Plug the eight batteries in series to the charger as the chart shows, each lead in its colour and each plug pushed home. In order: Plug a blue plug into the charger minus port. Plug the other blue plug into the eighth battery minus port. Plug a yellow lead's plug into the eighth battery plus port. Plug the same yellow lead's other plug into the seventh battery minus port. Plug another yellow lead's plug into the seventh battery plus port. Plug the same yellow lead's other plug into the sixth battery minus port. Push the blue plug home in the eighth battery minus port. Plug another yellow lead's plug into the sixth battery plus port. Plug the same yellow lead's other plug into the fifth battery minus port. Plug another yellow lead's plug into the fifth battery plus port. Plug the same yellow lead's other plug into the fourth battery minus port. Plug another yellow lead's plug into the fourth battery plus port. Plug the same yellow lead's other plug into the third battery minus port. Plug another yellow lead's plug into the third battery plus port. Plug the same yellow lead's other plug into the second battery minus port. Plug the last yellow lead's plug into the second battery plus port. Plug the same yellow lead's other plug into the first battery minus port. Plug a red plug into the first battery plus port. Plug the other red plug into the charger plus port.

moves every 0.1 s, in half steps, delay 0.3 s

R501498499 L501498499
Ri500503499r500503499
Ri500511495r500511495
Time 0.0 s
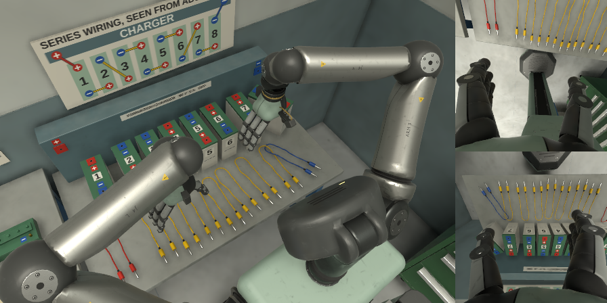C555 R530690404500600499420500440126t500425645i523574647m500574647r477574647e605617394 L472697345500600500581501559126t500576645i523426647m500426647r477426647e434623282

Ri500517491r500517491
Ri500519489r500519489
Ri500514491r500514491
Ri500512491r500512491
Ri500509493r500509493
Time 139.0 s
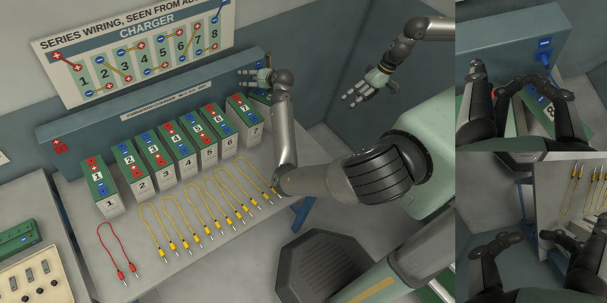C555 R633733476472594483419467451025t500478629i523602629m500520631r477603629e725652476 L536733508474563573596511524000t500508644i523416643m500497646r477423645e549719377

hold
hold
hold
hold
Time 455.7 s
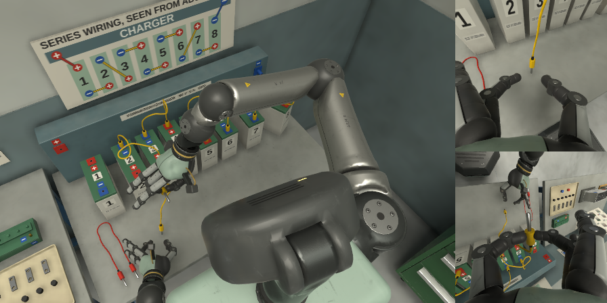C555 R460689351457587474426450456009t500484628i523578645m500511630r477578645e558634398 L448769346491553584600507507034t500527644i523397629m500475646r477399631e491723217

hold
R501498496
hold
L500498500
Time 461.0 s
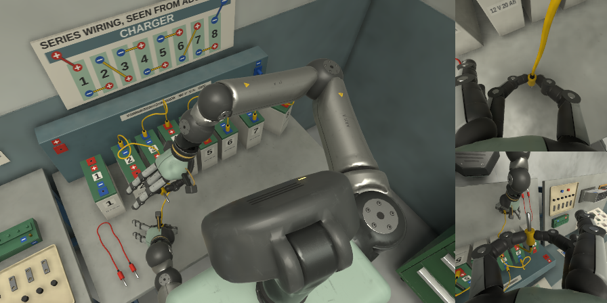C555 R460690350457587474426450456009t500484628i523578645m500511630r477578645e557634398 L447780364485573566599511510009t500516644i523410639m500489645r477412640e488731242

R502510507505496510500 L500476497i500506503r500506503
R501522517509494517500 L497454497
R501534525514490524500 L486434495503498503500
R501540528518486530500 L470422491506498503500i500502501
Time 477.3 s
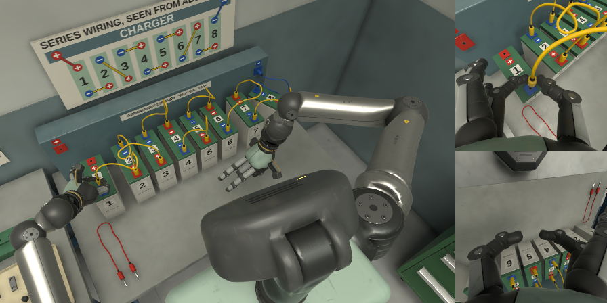C555 R521733387471594483420466451025t500478629i523603629m500520630r477603629e613653387 L400732384507563577598510483009t500517644i523423645m500490645r477422645e416716263

L497514497501502501500
L494528497
L494530497
L497524497
L499526499
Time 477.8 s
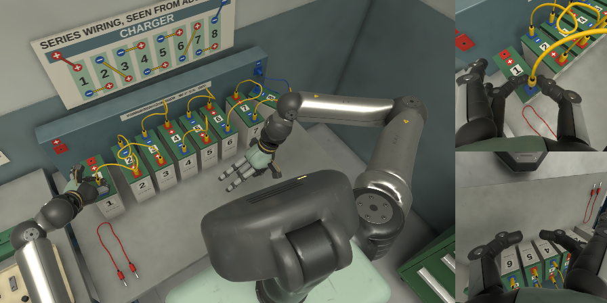C555 R521733387472594483419467451025t500478629i523603629m500520630r477603629e612653387 L400733384507563577598511482009t500517644i523423645m500490645r477422645e416716262

L499528499
L497530500
L496534499
L497536497
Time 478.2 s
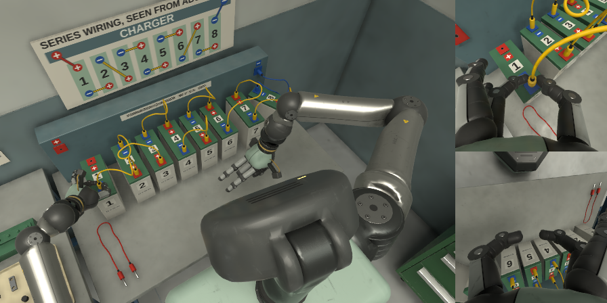C555 R521733387472594483419467451025t500478629i523603629m500520630r477603629e612653387 L399740384507563577598511482009t500517644i523423645m500490645r477422645e418718261

L498536496499500501500
L499528499
hold
hold
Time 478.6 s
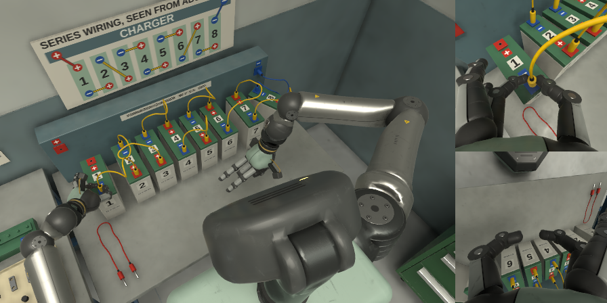C555 R521733387471594483419467451025t500478629i523603629m500520630r477603629e612653387 L398745384507562578598511482009t500516643i523423645m500489646r477422645e419719260

hold
L500508497t500484494m500526487
L500502497t500494498m500511496
Lt500501500m500501500
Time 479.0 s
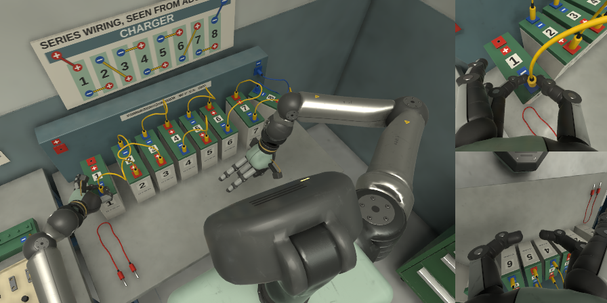C555 R521733387471594483419467451025t500478629i523603629m500520630r477603629e612653387 L398746384507562578598512482009t500516643i523423645m500489645r477422645e420719260

L500500497m500500499
L501492484m500499500
L500480470t500500499
L504468457t500502500i500498499m500498500r500498499
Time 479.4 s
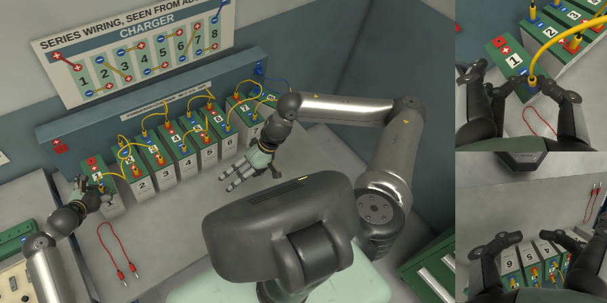C555 R521733388472594483419467451025t500478629i523603629m500520630r477603629e612653387 L398746384507563578598511482012t500518644i523423645m500488646r477422645e420719260

L511464450t500502500i500497499m500499499r500497499
L515464440t500507501i500487493m500492500r500486493
L513470430501502499500t500510501i500484490m500489500r500483491
L486496427507508495500i500483489r500484490
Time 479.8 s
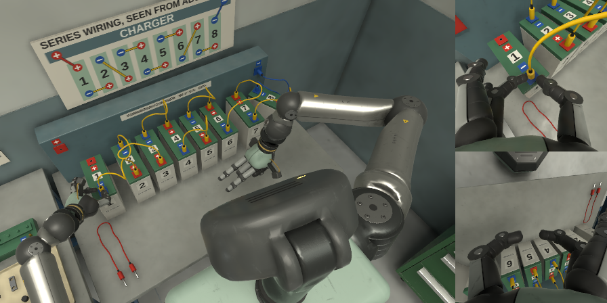C555 R521733388472594483419467451025t500478629i523603629m500520630r477603629e612653387 L399742377507563578598512482014t500518643i523422645m500486646r477422645e419719256

L459522427511512491500t500505501i500487491r500489492
L445534436512512490500t500501501i500491493
L445534444512510492500i500495495
L460528458510508495500i500497497r500496497
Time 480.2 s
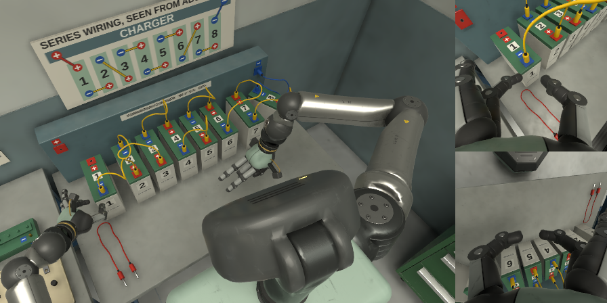C555 R521733387471594483419467451025t500478629i523603629m500520630r477603629e612653387 L398739363511560579597510479032t500526644i523405635m500477646r477404635e419718243

L475518471506506497500r500496496
L488508486
Lr500496497
hold
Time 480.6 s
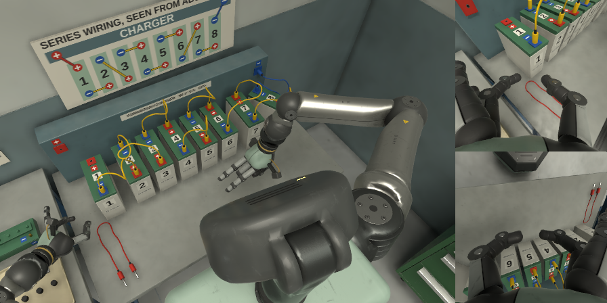C555 R521733387472594483419467451025t500478629i523603629m500520630r477603629e612653387 L388746352519553582596507473034t500527645i523399630m500475646r477401633e418716235

hold
hold
hold
L503498500
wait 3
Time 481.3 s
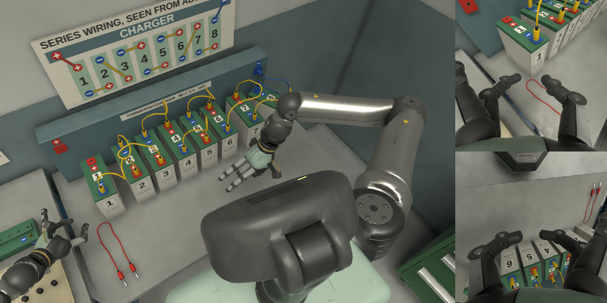C555 R521733387472594483419467451025t500478629i523603629m500520630r477603629e612653387 L387746352520553582596507472034t500527645i523398629m500475646r477397629e417716235

B501504500
B504514500
B507528500
B510542500
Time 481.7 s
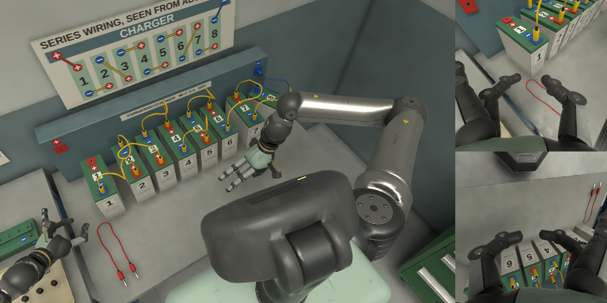C555 R521733387472594483419467451025t500478629i523603629m500520630r477603629e612653387 L387746352520553582596507472034t500527645i523398629m500475646r477397629e417716235

B512551500
B514555499
B514556499
B512551499
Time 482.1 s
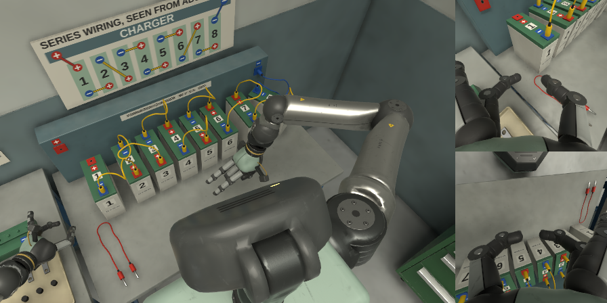C555 R508733384471594483419466451025t500478629i523603629m500520630r477603629e601653384 L374746348520553582596507472034t500527645i523398629m500475646r477397629e406716231

B510542500
B507529500
L508496500500500500500 B504514500
L509496502
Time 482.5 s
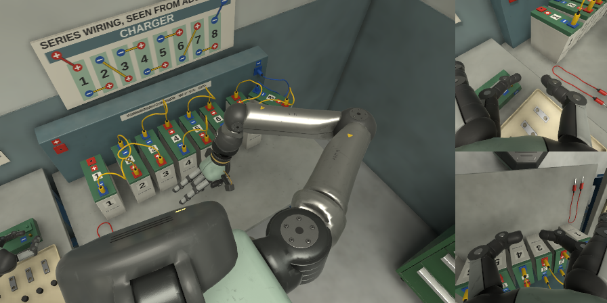C555 R484733376472594483419467451025t500478629i523603629m500520630r477603629e579653377 L351747341521553582596506472034t500527645i523398629m500475646r477397629e383716224

hold
hold
hold
hold
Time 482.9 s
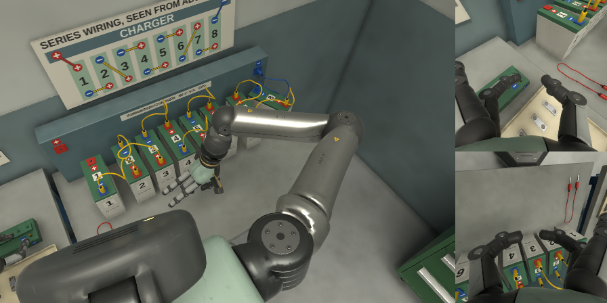C555 R479733375472594483419467451025t500478629i523603629m500520630r477603629e572653374 L346746339521553582596506472034t500527645i523398629m500475646r477397629e376716222

hold
hold
hold
R488510486
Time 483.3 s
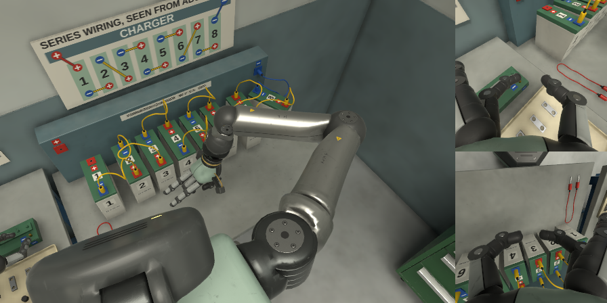C555 R480733375472594483419467451025t500478629i523603629m500520630r477603629e572653374 L346746339521553582596506472034t500527645i523398629m500475646r477397629e376716222

R469522471501498499500
R449536458503498497500
R436546449504496496500
R428552439503496494500
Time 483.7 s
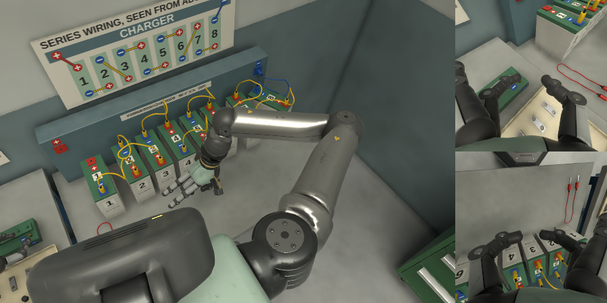C555 R478734373472594483419467451025t500478629i523603629m500520630r477603629e570653375 L346746339521553582596506472034t500527645i523398629m500475646r477397629e376716222

R424554435503496494500
R424556435504496496500e393536521
R422558434503496497500
R423556436503498497500
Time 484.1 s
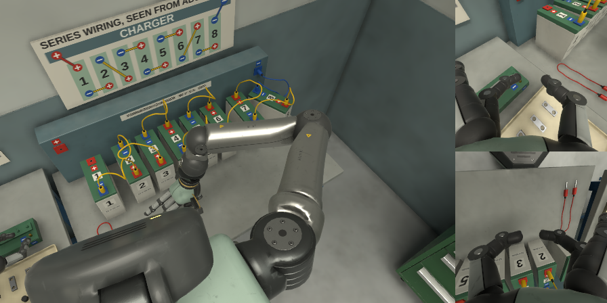C555 R461746360477596484419472448025t500478629i523603629m500520630r477603629e549662382 L346746339521553582596506472034t500527645i523398629m500475646r477397629e376716222

R424556435504498496500
R424556435504496496500
R427556435503496497500
R427556435503496497500
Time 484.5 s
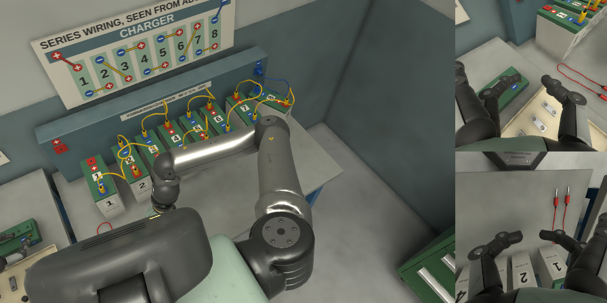C555 R446758348480597485420475446025t500478629i523603629m500520630r477603629e531669384 L346746339521553582596506472034t500527645i523398629m500475646r477397629e376716222

R430556440503496497500
R450564457503498497500e426532462
R472570474
R490560490
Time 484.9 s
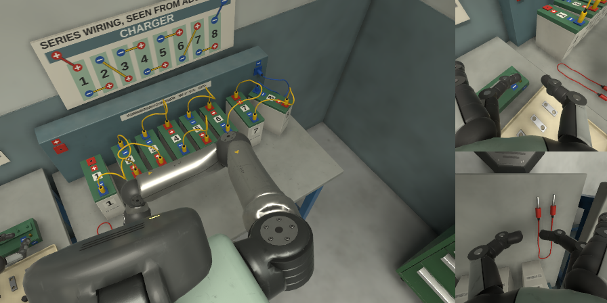C555 R430770334484598486421479443025t500478629i523603629m500520630r477603629e507679378 L346746339521553582596506472034t500527645i523398629m500475646r477397629e376716222

R501542499
R504520501
R503506500
hold
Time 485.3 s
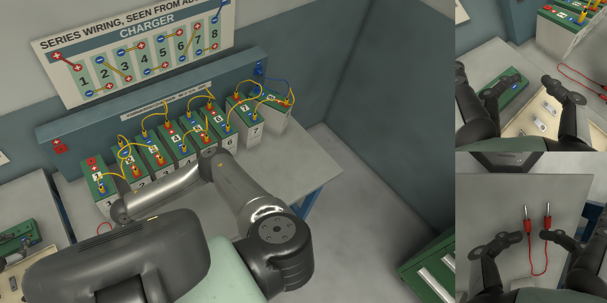C555 R424784329485598487421481442025t500478629i523603629m500520630r477603629e496686371 L346746339521553582596506472034t500527645i523398629m500475646r477397629e376716222

R501498499500498500500
hold
R503498500
hold
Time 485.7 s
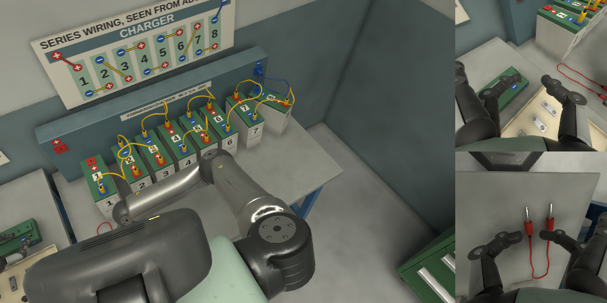C555 R424786329485598487421480442025t500478629i523603629m500520630r477603629e496688370 L346746339521553582596506472034t500527645i523398629m500475646r477397629e376716222

hold
R503498500
R504498501
hold
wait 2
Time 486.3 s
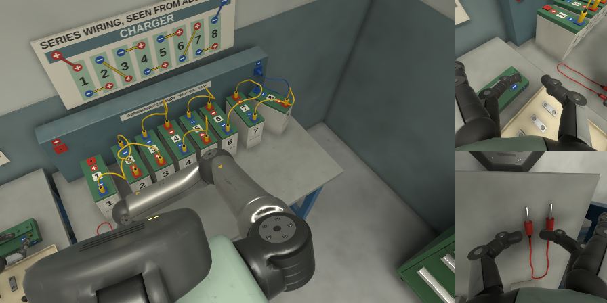C555 R424786329485598487421480442025t500478629i523603629m500520630r477603629e496688370 L346746339521553582596506472034t500527645i523398629m500475646r477397629e376716222

R500512500501500501500
R499526499
R500528497
R500524497501498501500
R501522496
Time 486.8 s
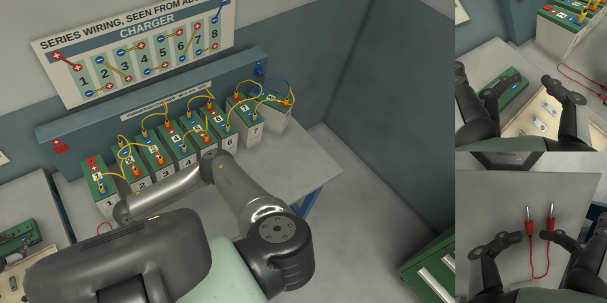C555 R424787329485598488421480442025t500478629i523603629m500520630r477603629e496688370 L346746339521553582596506472034t500527645i523398629m500475646r477397629e376716222

R501518499
R503510500
hold
hold
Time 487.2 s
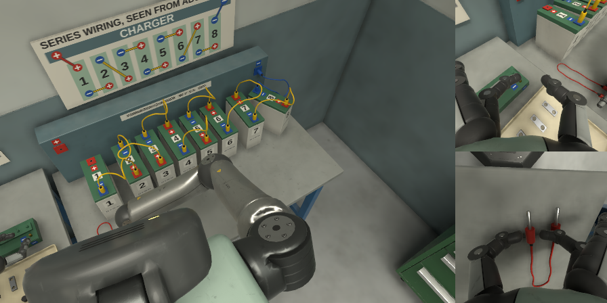C555 R423793329485598488422481441025t500478629i523603629m500520630r477603629e495691368 L346746339521553582596506472034t500527645i523398629m500475646r477397629e376716222

hold
R501504499t500500501m500498500
Rt500504501m500495500
hold
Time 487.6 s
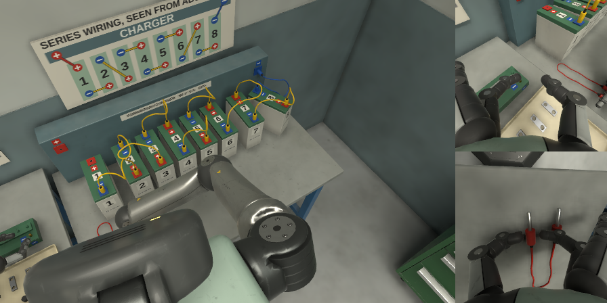C555 R423793329485598489422481441024t500479628i523603629m500520630r477603629e495691367 L346746339521553582596506472034t500527645i523398629m500475646r477397629e376716222

Rm500495500
Rt500503501m500495500
Rt500503501
Rt500503501m500496501
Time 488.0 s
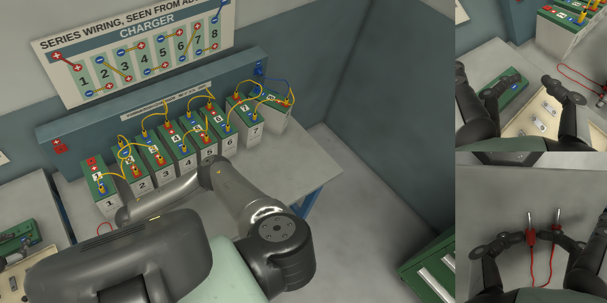C555 R423793329485598489422481441017t500481628i523603629m500516630r477603629e495691367 L346746339521553582596506472034t500527645i523398629m500475646r477397629e376716222

Rt500500499m500499500
Rt500503498i500496504m500493496r500498502
Rt500506496i500494505m500488492r500494505
Rt500507496i500494505m500486492r500493506
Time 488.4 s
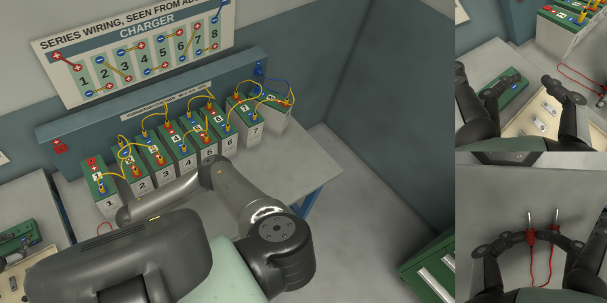C555 R423793329484598488422480441012t500483629i523603629m500513631r477603629e495691368 L346746339521553582596506472034t500527645i523398629m500475646r477397629e376716222

Rt500508496i500494505r500493506
Rt500508496i500494505r500494505
Ri500493505r500493505
Ri500493505
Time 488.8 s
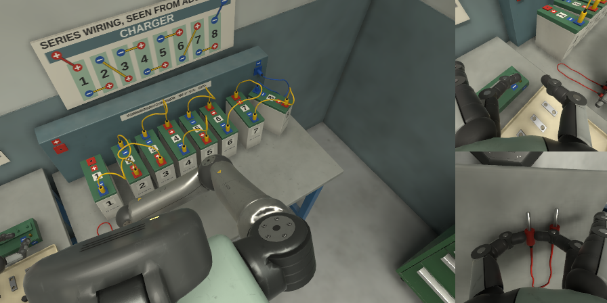C555 R423793329484598488422480441010t500484628i523598633m500511629r477598633e496691368 L346746339521553582596506472034t500527645i523398629m500475646r477397629e376716222

hold
R503498500t500508496i500495503r500496502
R503480500
R503458500m500487494r500496502
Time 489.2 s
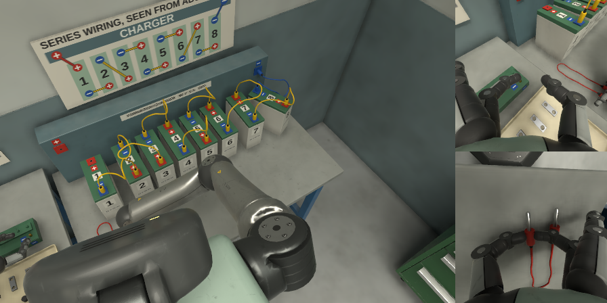C555 R423793329484598488422480441009t500484628i523591639m500511629r477591639e496691368 L346746339521553582596506472034t500527645i523398629m500475646r477397629e376716222

R503444503501498501500i500496502r500495503
R505442510503494503500r500494503e502464521
R508448518504482504500
R509454522507472507500i500496502m500487493
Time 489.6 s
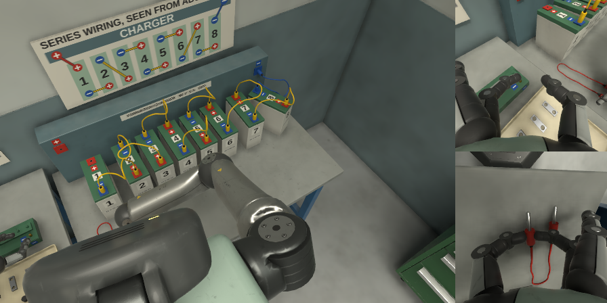C555 R423788329484598488422480441009t500484628i523586641m500511629r477586641e496688370 L346746339521553582596506472034t500527645i523398629m500475646r477397629e376716222

R509458525509466508500r500497501
R510456531512466508500 L506496500
R510458531512466508500 L523492496
R511458529512464508500 L544488491
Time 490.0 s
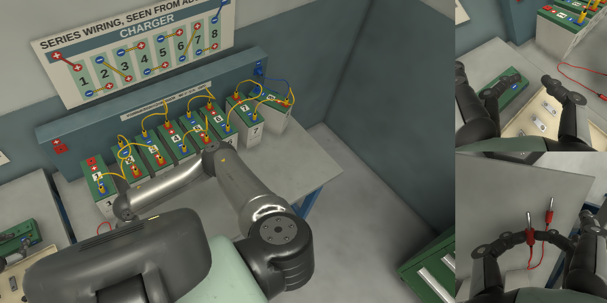C555 R424778332482598490430480431009t500484628i523583643m500511630r477580644e498682374 L346746339521553582596506472034t500527645i523398629m500475646r477397629e376716222

R511456529512464508500i500498501r500499500 L566484488500498500500
R510456531512466508500 L580480487
R511458532512466508500 L589478487499498501500
R511458532513466507500 L591480487499496501500
